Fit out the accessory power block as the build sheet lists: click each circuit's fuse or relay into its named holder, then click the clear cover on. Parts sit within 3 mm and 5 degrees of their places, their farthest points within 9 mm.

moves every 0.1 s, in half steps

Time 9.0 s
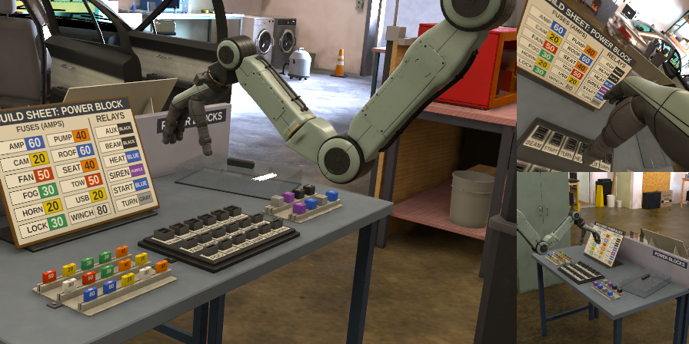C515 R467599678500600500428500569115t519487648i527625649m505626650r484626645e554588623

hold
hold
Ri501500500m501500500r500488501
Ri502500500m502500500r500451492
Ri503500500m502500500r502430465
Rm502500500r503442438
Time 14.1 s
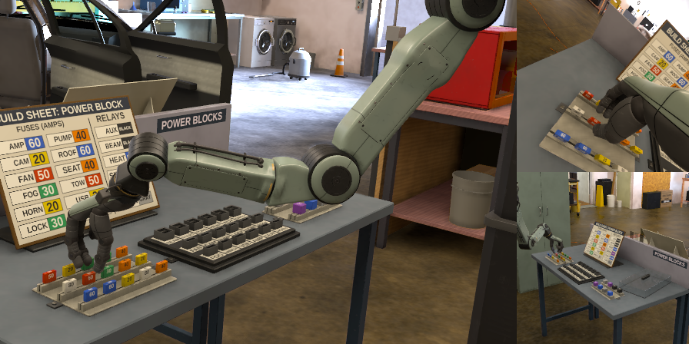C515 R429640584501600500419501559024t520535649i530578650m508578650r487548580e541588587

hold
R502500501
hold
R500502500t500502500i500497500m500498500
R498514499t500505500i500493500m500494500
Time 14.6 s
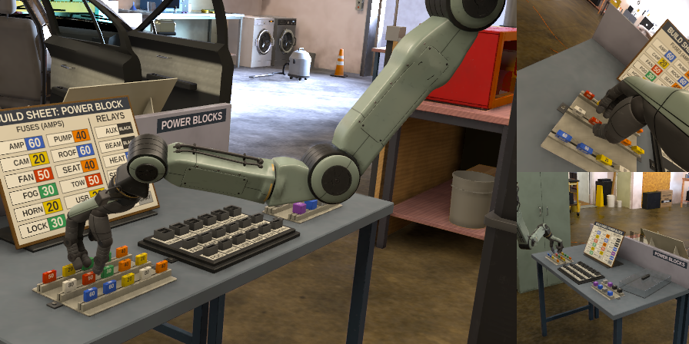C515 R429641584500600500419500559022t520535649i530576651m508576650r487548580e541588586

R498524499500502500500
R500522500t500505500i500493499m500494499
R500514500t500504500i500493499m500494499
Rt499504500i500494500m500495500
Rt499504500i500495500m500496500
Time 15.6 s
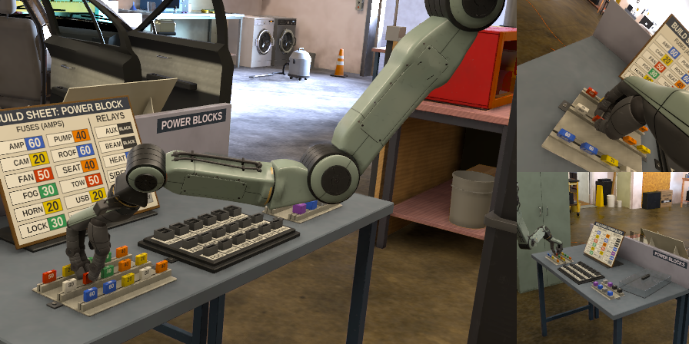C515 R429645584500600500420500560003t520545648i531566650m508567649r487548576e540588586

R503450503r500500497
R513436516r500500497
R526434533r500501497
R543458556r500501497
R556486574
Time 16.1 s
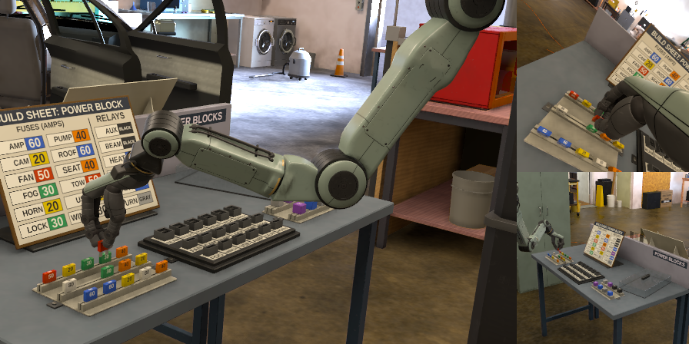C515 R436630593500600500420500559003t520545648i531566650m509567649r487549571e545591589

R562502580i496484493r500501497
R564502581
R563502578
R562502580m498485492r500502499
R560500580
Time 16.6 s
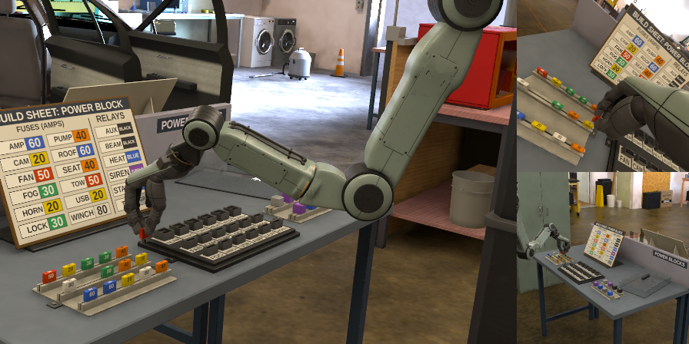C515 R453630616500600499420500559003t520545648i531566650m509567649r487551568e561599598

R560500580
R560500580
R561502578
R560504575503498499500
R556510569
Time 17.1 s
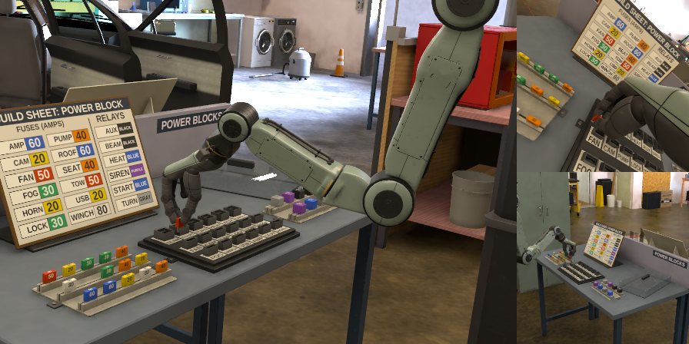C515 R470631637500600500419500559003t520545648i531566650m509567649r487552568e574602602

R535522549500500500500
R514530524
R504522508
R500508500
hold
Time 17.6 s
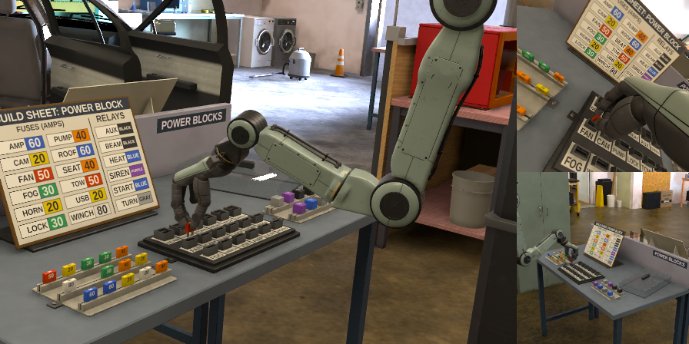C515 R473636642500600500419500559003t520545648i531566650m509567649r487552568e579603603

hold
R500508500502504501500
R500516500500508500500
R500522500500506500500
R500526500
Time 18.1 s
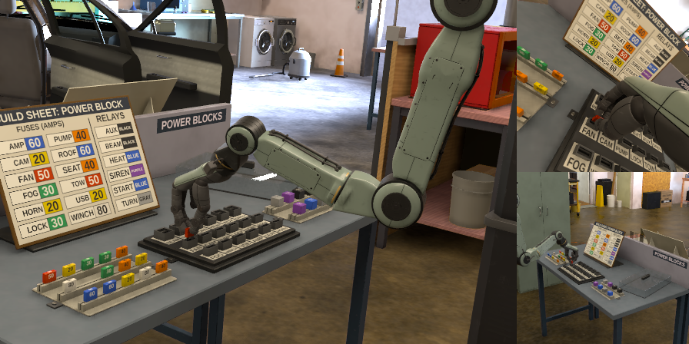C515 R473640642500600500421500562003t520545648i531566650m509567649r487552568e579603602

R501532498
R502532501t504528488
R502532501
R500528500t503529487i496485494m498487493
R500514500
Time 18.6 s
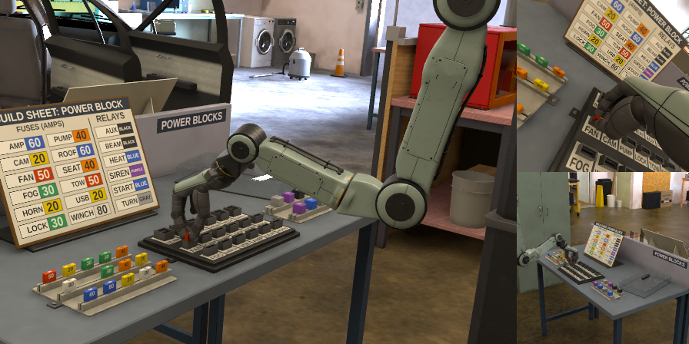C515 R473642642499600501421498562002t520545647i530566649m509567648r487552568e580603602

R500500500
R500498500
R502498501
R502498501
hold
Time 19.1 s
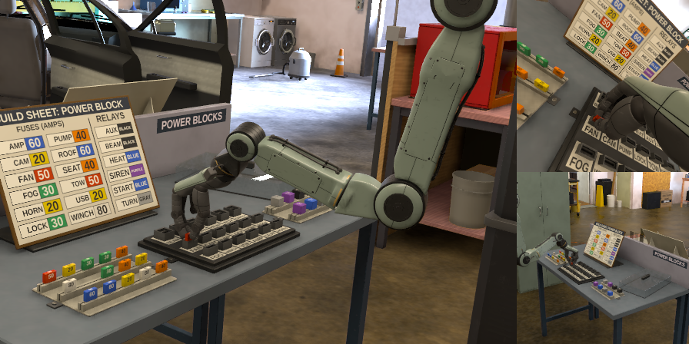C515 R473642642500600500421500562003t520545647i530566650m509567649r487552568e580604602

Rt502522491i498488495m498489495
Rt501508498i499496499m499496499
Rt500499500i500501500m500501500
hold
hold
Rt500500499i500501500m500501500
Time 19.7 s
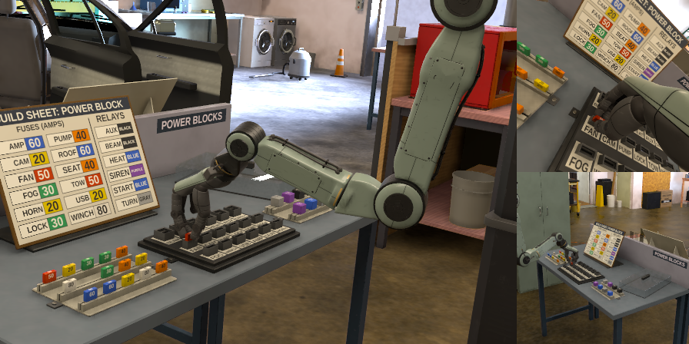C515 R473642642500600500421500562007t520543648i530568650m509569649r487552568e580604602

Rt500498500i500503500m500503500
Rt500493500i500509500m500508500r500498503
Rt500491501i500509500r500497507
Rt500494501m499505500r500497508
Rt500498501r500499507
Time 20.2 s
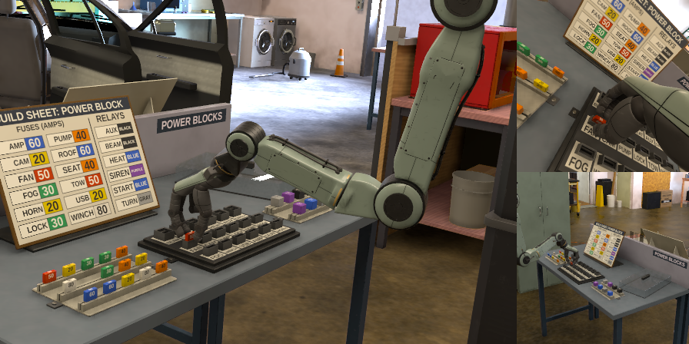C515 R473642643500600500421500562024t520534648i530577650m509577649r487549574e580604602

Rr500500505
R499496497r500500503
R495472496
R486452491
R456460469r500500501
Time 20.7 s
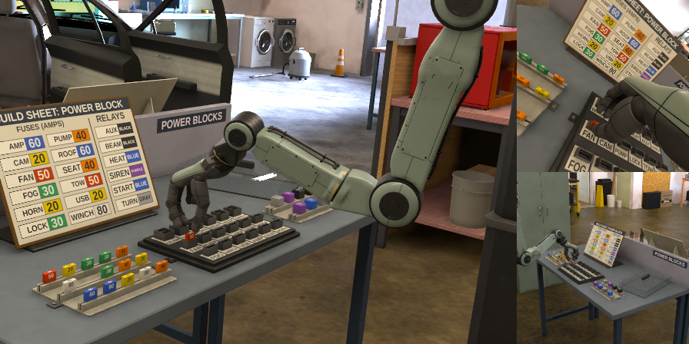C515 R471635641499600500421499562024t520534649i530578650m508577649r487549579e578603602

R426482447500498500500
R410496437
R408500437500498500500
R410500437498496499500
R412500438
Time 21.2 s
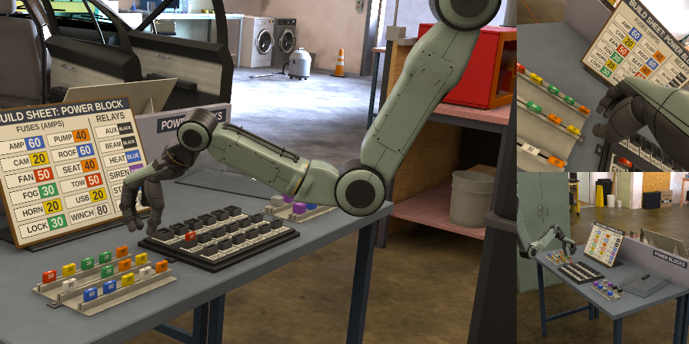C515 R446634623501600500420501560024t520534649i530578650m508577649r487549580e559598601

R413504436499498502500
R419512441
R444528460499498502500
R473536481
R493526495
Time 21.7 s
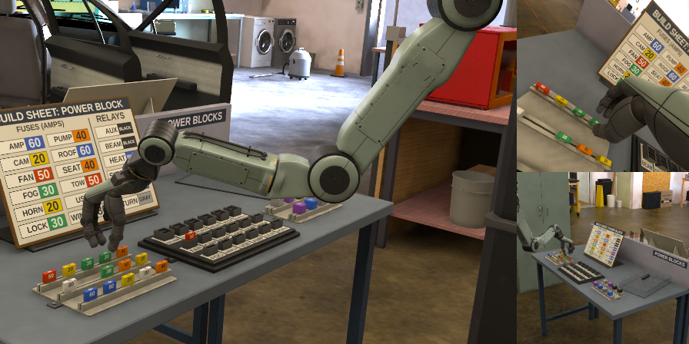C515 R431640612501600500419501559024t520534649i530578650m508577649r487549580e544591597

hold
hold
hold
R500516500t500503500i501498500m500499501
R500526500t500506500i501495500m500496501
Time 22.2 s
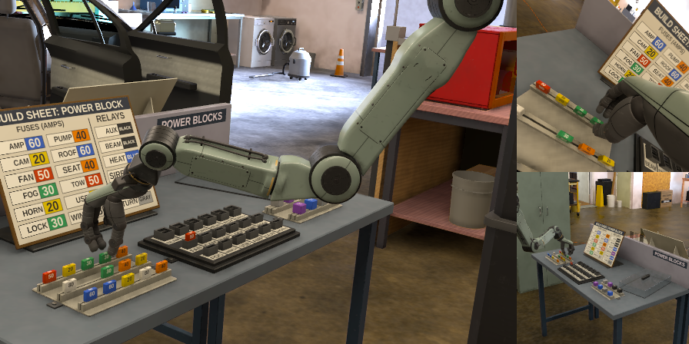C515 R431643612500600500419500559022t520536649i531577650m508577650r487549580e544591597

R501522503i500495500m500495500
R501512503t499505500i500494500m500494500
R500508500t499505500i500494500m500494500
Rt500505500i500494500m500495500
R500498500t500505500i500494500m500494500
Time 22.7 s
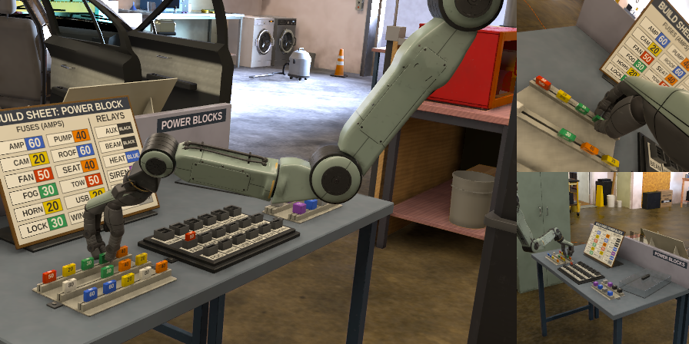C515 R431645612500600500419500559007t519543649i531568651m508569650r487549580e545591597

Rt500502499i500498499m500499499
Rt501513495i498494497m499494496r500500498
R500496500t503526490i497489495m499489494r500500496
R500472500t504533485i497485493m499485492
R504444501t504531486i497484494r500500496
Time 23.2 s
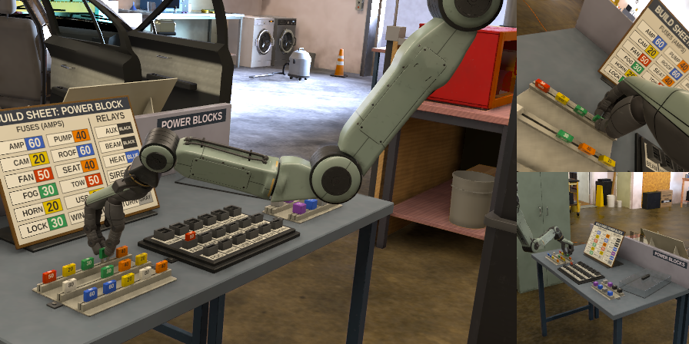C515 R431641612500600500419500559003t519546648i531567649m509567649r487549576e545591597

R526434510r500500497
R554440520r500500497
R580464531r500501497
R597488538
R604500540i497484493m497485492r500501497
